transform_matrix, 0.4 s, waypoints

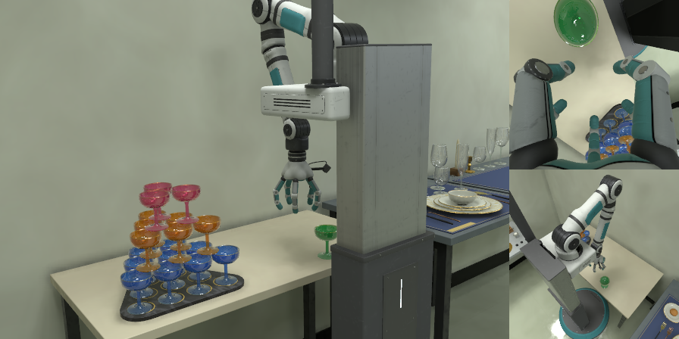R 264 -1 942, 0 1 -100, -10 99 1, 101, tips 0 -58 146, 55 -18 147, 35 47 146, -34 47 146, -55 -18 146. Base. Camera -978 1059 1398, 80 -57 -20, -59 -81 -3
matrix: -0.995 -0.101 -0.003 0.264 -0.101 0.995 0.007 -0.001 0.002 0.007 -1.000 0.942; gripper: 0.101; thumb: 0.000 -0.058 0.146; index: 0.055 -0.018 0.147; middle: 0.035 0.047 0.146; ring: -0.034 0.047 0.146; little: -0.055 -0.018 0.146
base: 0.000 0.000 0.000

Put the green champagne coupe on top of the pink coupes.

matrix: -0.995 -0.101 -0.002 0.242 -0.101 0.995 -0.001 -0.111 0.002 -0.001 -1.000 0.868; thumb: 0.000 -0.059 0.146; ring: -0.034 0.048 0.146
